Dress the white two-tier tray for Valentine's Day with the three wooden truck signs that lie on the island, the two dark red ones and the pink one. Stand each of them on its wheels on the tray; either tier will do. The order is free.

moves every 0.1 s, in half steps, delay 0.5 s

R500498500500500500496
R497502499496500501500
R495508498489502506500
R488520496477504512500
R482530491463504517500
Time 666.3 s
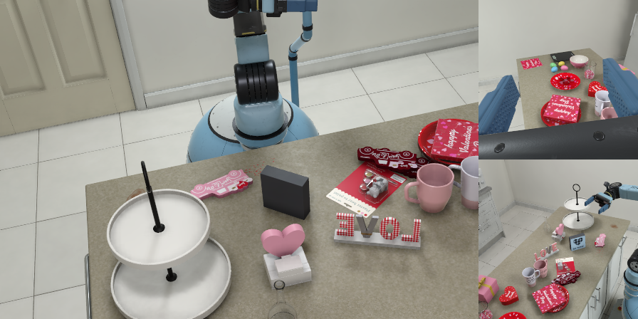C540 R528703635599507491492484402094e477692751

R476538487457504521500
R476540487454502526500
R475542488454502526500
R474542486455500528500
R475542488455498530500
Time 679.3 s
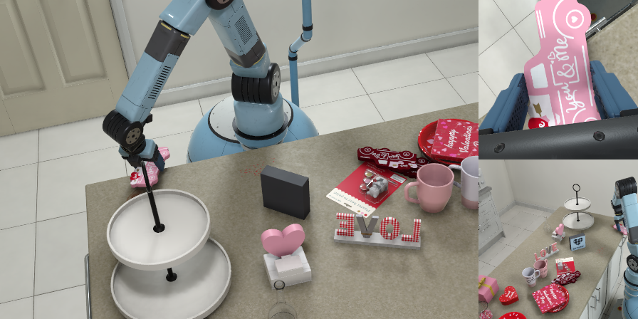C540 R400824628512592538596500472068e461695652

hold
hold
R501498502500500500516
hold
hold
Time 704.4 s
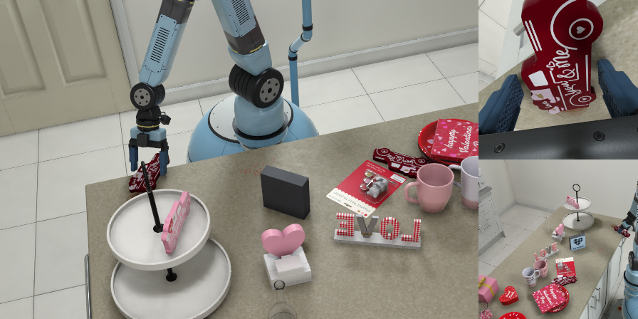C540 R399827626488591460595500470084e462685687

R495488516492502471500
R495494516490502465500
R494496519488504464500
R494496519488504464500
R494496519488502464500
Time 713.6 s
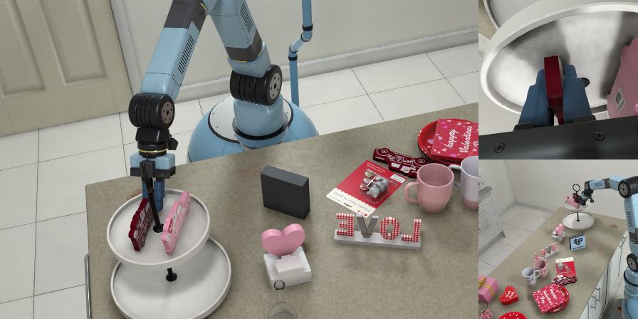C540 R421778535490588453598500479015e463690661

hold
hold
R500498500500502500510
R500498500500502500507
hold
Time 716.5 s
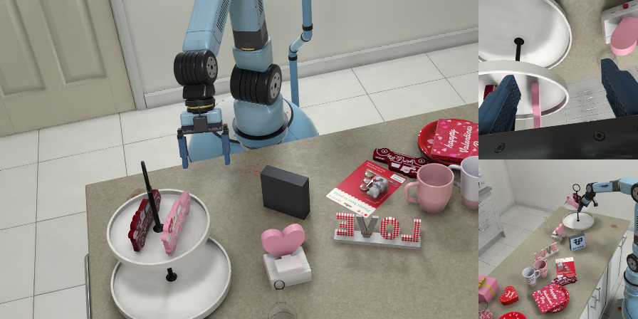C540 R455767560502589454600500505090e479683689

R597522549500476500500
R597524547500476500500
R599522548502476499500
R597524547502476499500
R597522547502476499500
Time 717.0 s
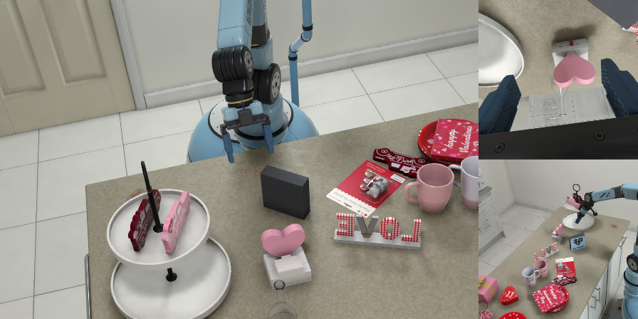C540 R485775574512589456596500528090e486682703

R597522547502476499500
R599524548502478499500e510502511
R597524549500478500500
R597526547501478502500
R597528547502478499500
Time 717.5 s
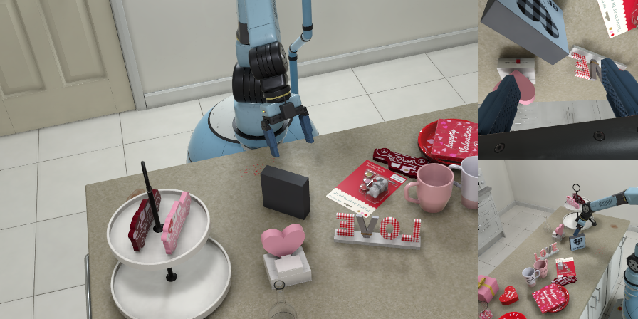C540 R511782586521590461588501548090e488682710

R594534546502480499500
R592536547502480499500
R593536544500482500500
R592536547500482500500
R592538547502482499500
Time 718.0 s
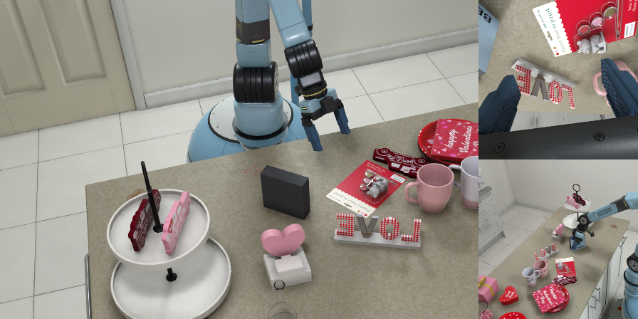C540 R535788598527590466577501564090e489682711

R586540542502482499500
R582544535500482500500
R567550523500484500500
R553554511500486500500
R537552502500490500500
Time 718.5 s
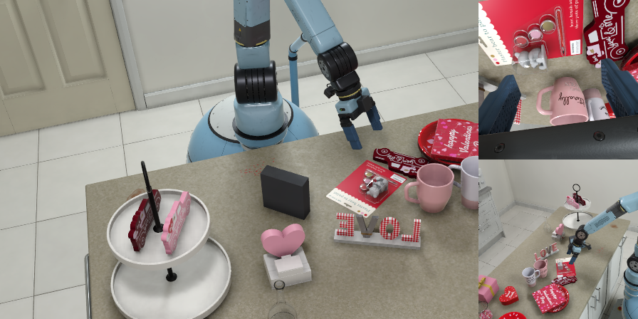C540 R560799610532590472565501576090e489682703

R526548495500492500500
R514534493
R507520496501498497500
R503508501499498498500
hold
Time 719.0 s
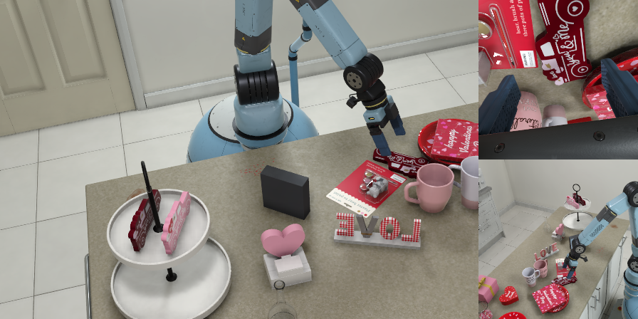C540 R578812617535591477553501585090e492684683

hold
hold
R501502497500500500495
R505510496
R507518496
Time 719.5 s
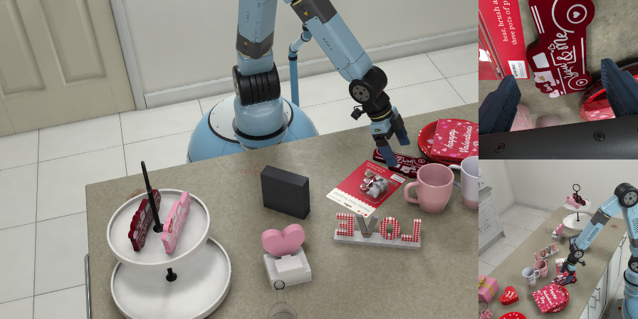C540 R581820616536591478550500587090e496686672

R508522497
R505522496
R502520499
R500514500
R499508503
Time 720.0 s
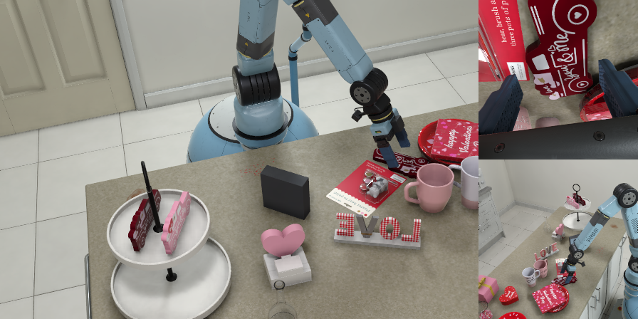C540 R582822615536591478550500587085e497687670

hold
R500500500
hold
hold
R500498500502500499460
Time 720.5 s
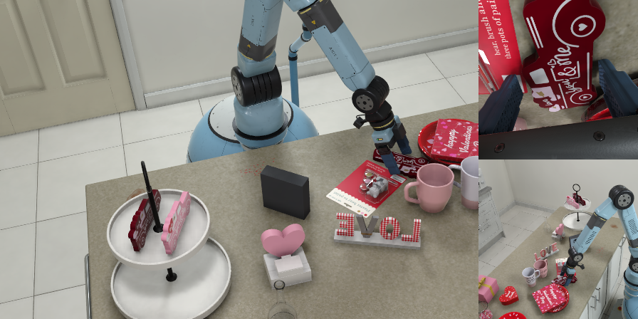C540 R583828615536591478550500587085e501689666

R501498502502500499460
R500498500500500500460
R501500502500500500460
R498500501500500500460
R498500501500500500490
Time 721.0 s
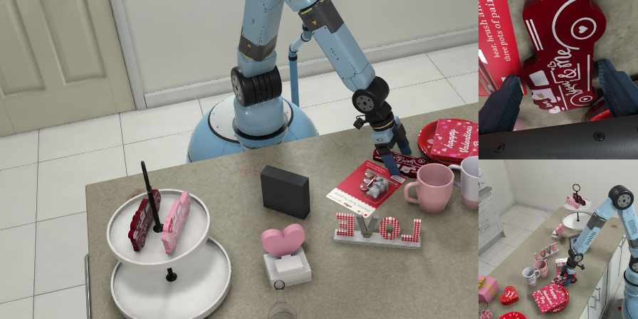C540 R583828614536591479550500586085e501689665

R501500502500500500490
R500500500500500500490
hold
hold
hold
hold
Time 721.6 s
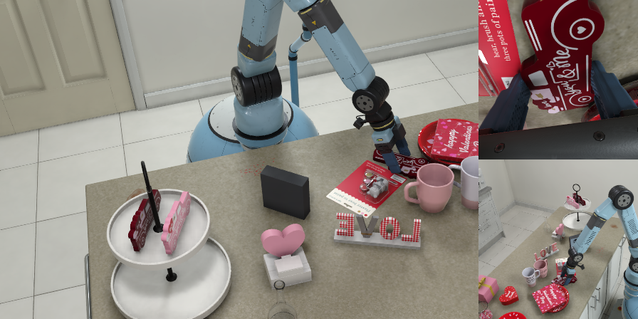C540 R583828615536591479550500587068e501689666

R500492500
R498480501
R490462497500502500500
R482446491500504500500
R466430480500508500500
R450422473500510500500
R438418466500512500500
R432420462500514500500
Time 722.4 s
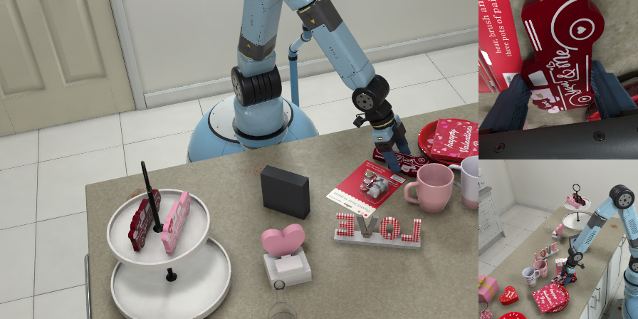C540 R582824614536591478551500586068e499688668

R429420461500516500500
R428424462500516500500
R421436462500516500500
R414450460501518502500
R406468460501520502500
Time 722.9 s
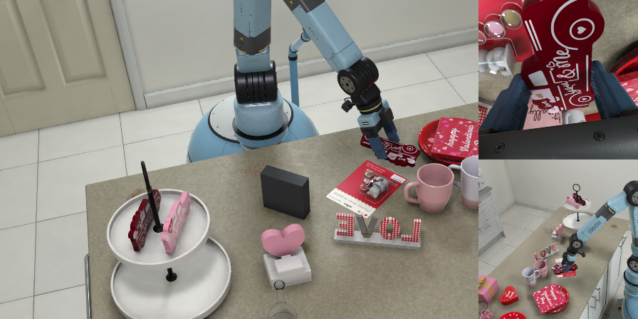C540 R568804606534591475559500581067e489683686

R398484463500522500500
R392492468500522500500
R389496473501522502500
R388498477499522503500
R388498482498522501500
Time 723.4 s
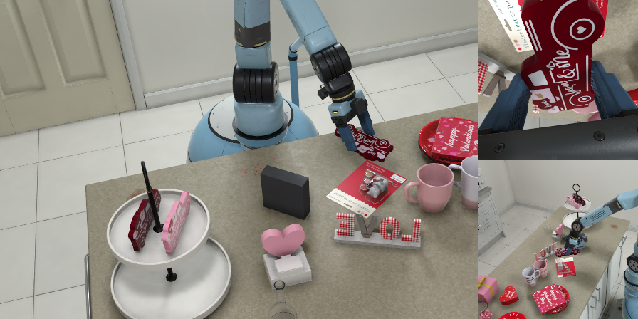C540 R549790597530591471570500572067e489682700

R386498489500522500500
R385498493501522502500e504500507
R387498497501522502500e506500506
R386496501500522500500
R386496506500522500500
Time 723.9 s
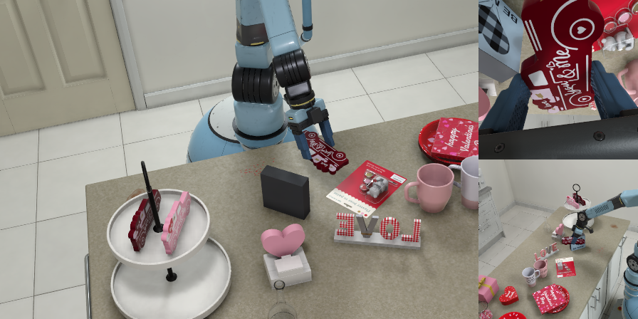C540 R517789588523591465584500554067e488682705

R385498510501522502500
R387498516501522502500
R389498521498522501500
R388498526498522501500
R390498530501522502500
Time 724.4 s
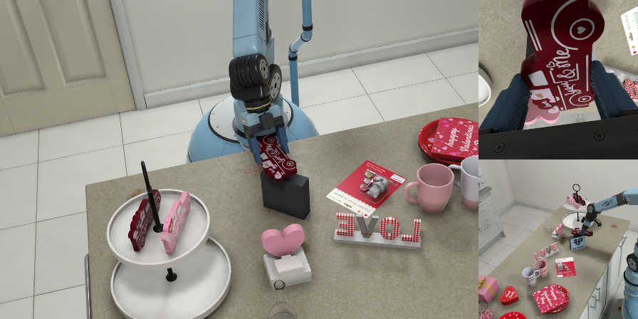C540 R486789587516591462593499536068e489682707

R392498535501524502500
R393496539500524500500
R394496543500524500500
R398500548501522502500
R406510552501522502500
